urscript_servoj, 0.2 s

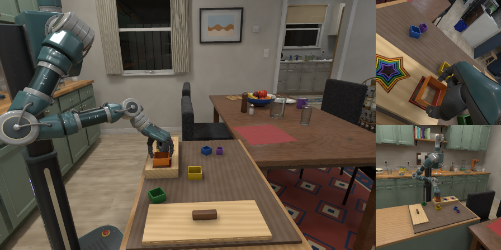R joints -43 10 20 133 -2 -63 39, 250 -341 92, 0 -1 -100, 75 -67 0, 38, tips 15 10 124, 15 81 125, 7 45 63, -10 43 56, -22 41 51. Torso joints 844. Base. Camera -205 -971 492, 65 68 -34, 72 -70 -2
servoj([-0.7495, 0.1763, 0.3467, 2.3248, -0.0426, -1.1080, 0.6860])
rq_move(153)
set_thumb([0.015, 0.010, 0.124])
set_index([0.015, 0.081, 0.125])
set_middle([0.007, 0.045, 0.063])
set_ring([-0.010, 0.043, 0.056])
set_little([-0.022, 0.041, 0.051])
set_torso([0.844])
set_base([0.000, 0.000, 0.0000])

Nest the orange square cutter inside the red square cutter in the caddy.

servoj([-0.7507, 0.2162, 0.3243, 2.3165, -0.0510, -1.1135, 0.7330])
rq_move(194)
set_thumb([0.015, 0.023, 0.123])
set_index([0.016, 0.069, 0.124])
set_little([-0.021, 0.041, 0.051])
set_base([0.000, 0.000, 0.0003])
